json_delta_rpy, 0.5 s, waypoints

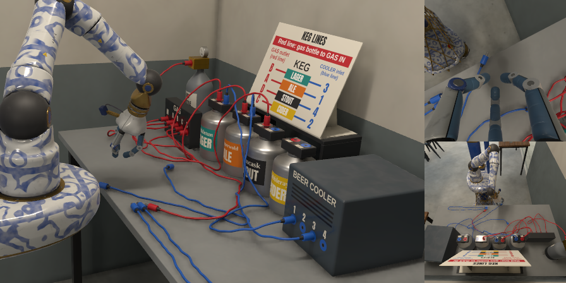R 373 291 881, -22 34 -91, 82 58 2, 22, tips 0 -19 147, 17 10 147, -17 10 147. Base. Camera -122 -1206 1478, 45 83 -33, 89 -46 6

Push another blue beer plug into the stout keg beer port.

{"arm": {"position": {"x": -22.2, "y": -4.5, "z": -25.4}, "rotation": {"roll": -0.4, "pitch": 0.6, "yaw": 2.3}, "thumb": {"thumb_x": 0.0, "thumb_y": -0.4, "thumb_z": 0.0}, "index": {"index_x": 0.1, "index_y": -0.3, "index_z": 0.0}, "middle": {"middle_x": 0.2, "middle_y": -0.3, "middle_z": 0.0}}, "base": {"forward": 0.0, "left": -0.2, "turn_left": 0.0}}
